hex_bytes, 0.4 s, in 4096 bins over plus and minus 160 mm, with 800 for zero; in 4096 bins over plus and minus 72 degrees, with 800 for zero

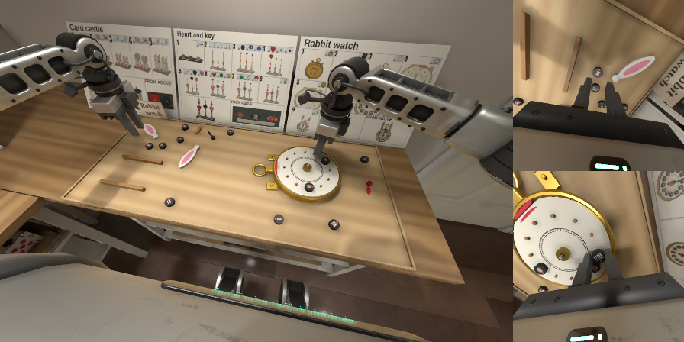R 189 375 367, 0 100 0, 43 0 90, 24. L -375 349 428, 0 100 0, 4 0 100, 26. Base. Head 10 53. Camera 439, 0 80 60, 100 0 0

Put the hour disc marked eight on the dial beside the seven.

7FF807818800800800FFF800800800800800800C3E800800800800800
